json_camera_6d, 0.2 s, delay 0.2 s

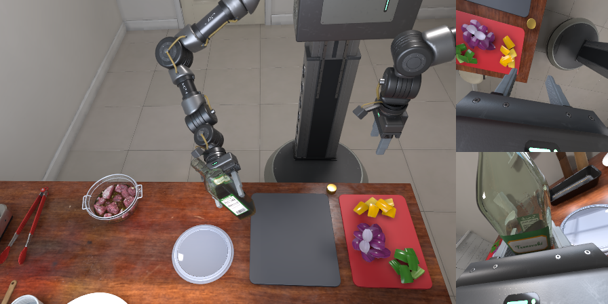R 4 129 959, 31 82 -48, -85 46 25, 61. L 427 -30 970, 8 65 76, 6 -76 64, 59. Camera 963, -8 -65 -76
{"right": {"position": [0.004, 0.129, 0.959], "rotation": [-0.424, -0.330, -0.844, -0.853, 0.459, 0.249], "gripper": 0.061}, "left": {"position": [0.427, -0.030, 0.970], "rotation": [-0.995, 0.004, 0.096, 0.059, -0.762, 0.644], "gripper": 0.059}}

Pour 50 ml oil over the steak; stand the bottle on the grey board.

{"right": {"position": [0.100, 0.145, 0.925], "rotation": [-0.213, -0.397, -0.893, -0.923, 0.380, 0.051], "gripper": 0.051}, "left": {"position": [0.428, -0.030, 0.970], "rotation": [-0.995, 0.003, 0.096, 0.059, -0.762, 0.645], "gripper": 0.059}}
